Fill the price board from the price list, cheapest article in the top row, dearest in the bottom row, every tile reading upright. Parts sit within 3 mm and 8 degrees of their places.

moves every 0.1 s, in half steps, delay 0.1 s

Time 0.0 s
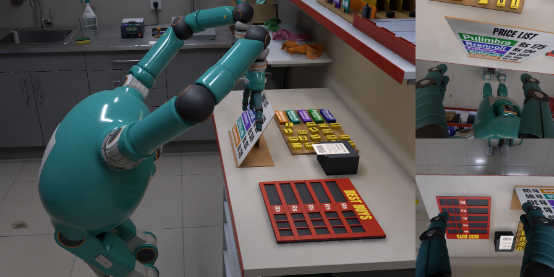C527 R536636557499600500487500599126t500425646i512574647m488574647e494602500 L532636648501600500514500401126t500575645i512426647m488426647e475600691

hold
R498494500 L498494500e504504504
R498478500500500498500e508498499 L498478500e513504507
R496460500e512488499 L498460500500500498500e515496506
R496448498500500498500e508476501 L496448498e512484501
R496442500e503468506 L496442498502500498500e510476495
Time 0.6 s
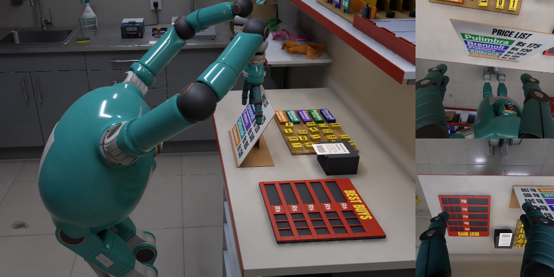C527 R536631557500600500487500599126t500425646i512574647m488574647e496601500 L532630648501600500514499401126t500575645i512426647m488426647e477600692

R498448500e499464506 L496446500e505472493
R498452498500500498500e494460505 L498452500e499466492
R498456500e490458503 L498456500500500498500e495464490
R500458500e489458507 L498458498e493466489
R502462502e489462509 L502464500500500500500e494470485
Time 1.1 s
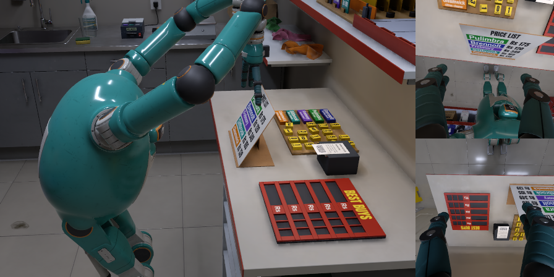C527 R535615556502600500486500599126t500425646i512574647m488574647e495590502 L530614648503600500514500401126t500575645i512426647m488426647e477592690

R504472502500500502500e489466511 L506474501500500502500e494472481
R508490501500500504500e491478511 L508492501498500504500e494482481
R510510501e503500508 L510512501e505504489
R508510501500500502500 L508510501500500502500
L504512502
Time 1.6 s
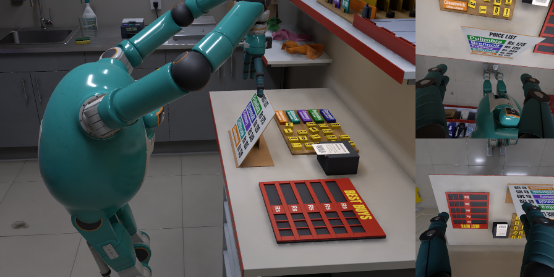C527 R536611557500600500486500599126t500425646i512574647m488574647e492583504 L532611648501600499514499401126t500575645i512426647m488426647e476586685

hold
hold
L500500496500478500500e494486497
L507508491500454500500e487472491
L515512486500430500500e484464484
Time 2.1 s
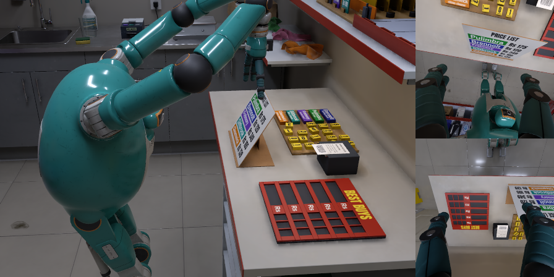C527 R536612557499600500487500599126t500425646i512574647m488574647e493584505 L533612647500600500525500403126t500575645i512426647m488426647e477586685

L516512482502414498500e488470479
L518520482502402500500e500488478
L518516480500396498500
L520522480500394500500
L520520480500394500500
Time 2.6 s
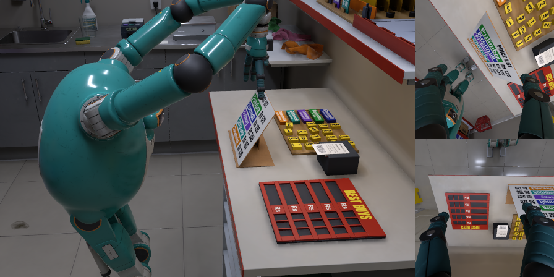C527 R536612557499600500487500599126t500425646i512574647m488574647e493584504 L537616643500600500585500447126t500575645i512426647m488426647e476581679

L520520480502394500500
L520518480502394498500
L518518480500394498500
L518520480500394500500
L520522480500394500500
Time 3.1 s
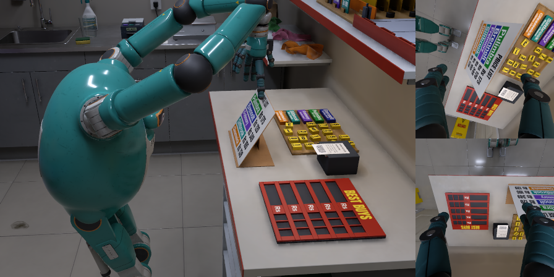C527 R536612557499600500487500599126t500425646i512574647m488574647e493584504 L543623637500600500586500552126t500575645i512426647m488426647e479581672

L520520480500394500500e509498467
L520518480502394500500
L520520480502394498500
L518518480500402498500
L514516484500416500500
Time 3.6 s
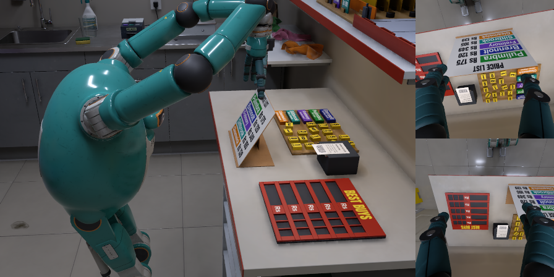C527 R536612557499600500487500599126t500425646i512574647m488574647e493584505 L548628631499600500504500600126t500575645i512426647m488426647e482582663

L513512489500434500500
L509510491500452500500
L504504496500474500500
hold
hold
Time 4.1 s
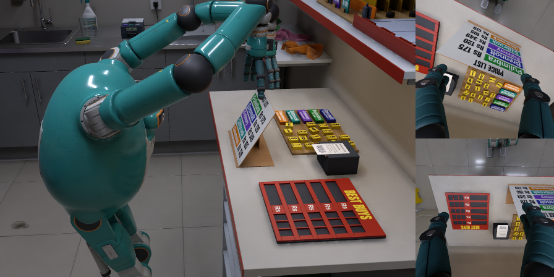C527 R536612557499600500487500599126t500425646i512574647m488574647e493584504 L551631629499600500459500591126t500575645i512426647m488426647e483584658

hold
L500500500 E502502
E518516
E547543
E581575
E609601
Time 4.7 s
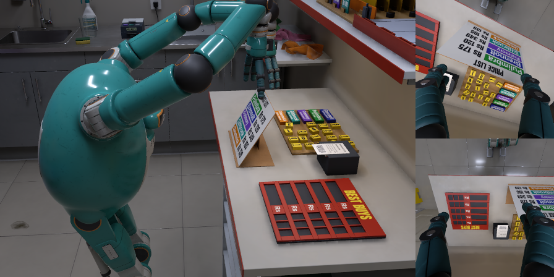C527 R536612557499600500487500599126t500425646i512574647m488574647e493584504 L551631629499600500459500591126t500575645i512426647m488426647e483584659

E624615
E622614
E604596
E571566
hold
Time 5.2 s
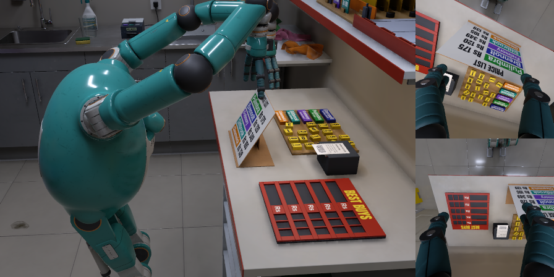C527 R536612557499600500487500599126t500425646i512574647m488574647e493584504 L551631629499600500459500591126t500575645i512426647m488426647e483584659

hold
hold
hold
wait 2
Rt500501500i500499500m500499500 L499500502
R504508498500494500500t500509500i500491500m500491500 L485500511
